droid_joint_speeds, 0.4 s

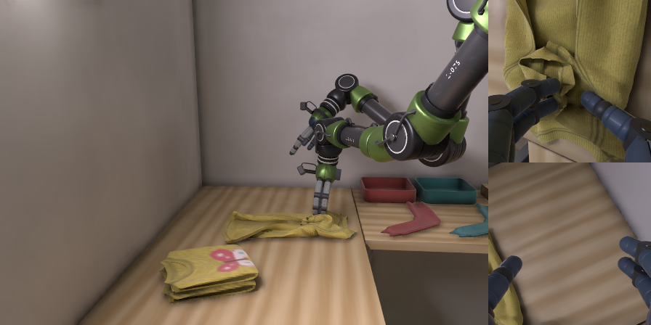R joints 34 6 115 50 -100 75, 546 -398 187, 56 -12 -82, -22 -98 0, 99, tips 0 -59 146, 12 58 147, -12 58 147. L joints -53 34 56 2 -76 144, 455 -204 38, 8 46 -88, 8 -89 -46, 21, tips 0 20 145, 12 -18 146, -12 -19 146. Torso joints 636. Base. Camera 283 991 467, 31 -92 -23, -95 -31 -3

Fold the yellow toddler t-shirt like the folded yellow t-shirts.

[0.00, 0.00, 0.00, 0.00, 0.00, 0.00, 0.21, 0.000, 0.000, 0.000, 0.000, 0.000, 0.000, 0.000, 0.000, 0.000, 0.00, -0.01, 0.03, 0.00, -0.02, 0.00, 0.81, 0.000, -0.003, 0.001, 0.000, 0.004, 0.000, 0.000, 0.003, 0.002, 0.000, 0.000, 0.000, 0.000]
